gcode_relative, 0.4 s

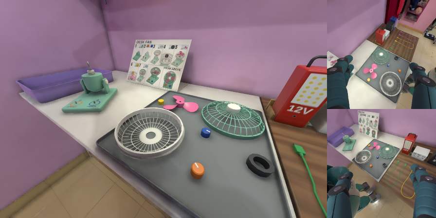R 308 -188 426, 39 63 -67, 79 -60 -11, 126, tips 0 -75 146, 12 74 147, -12 74 147. L 408 334 488, 49 -55 -68, -73 -68 2, 126, tips 0 73 146, 12 -72 147, -12 -72 147. Base. Head 46 32. Camera 170 64 260, 59 61 -53, 72 -70 0

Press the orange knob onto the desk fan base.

T2 G91 G1 X5.9 Y-28.3 Z-41.1 A5.6 B5.4 C9.6 S94.9
T2 M100 (thumb) 0.0 -10.6 0.4
T2 M100 (index) 0.0 14.9 0.4
T2 M100 (middle) 0.0 14.9 0.4
